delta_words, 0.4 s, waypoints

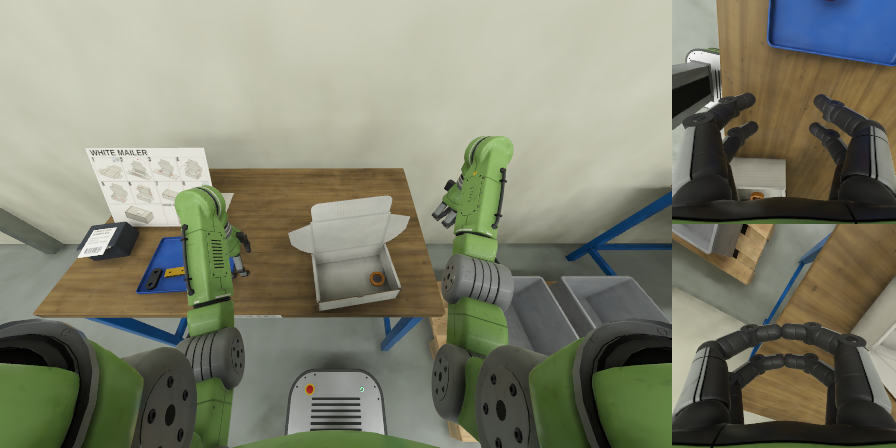R 355 565 453, 0 100 1, -83 0 -55, 0, tips 18 -9 130, 18 5 130, -18 6 130, -18 -7 130. L -291 612 332, 1 100 0, -18 1 98, 63, tips 19 40 147, 18 -39 147, -18 -39 146, -18 40 146. Base. Head 0 52. Camera 725, 0 79 61, 100 0 0

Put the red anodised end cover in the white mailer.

R left 1 tipaway 0t500501499i500497498m500497499r500503499 L left 164 away 29 tipleft 1 close 1t500500500i500501500m500500500r500500500 B500500500
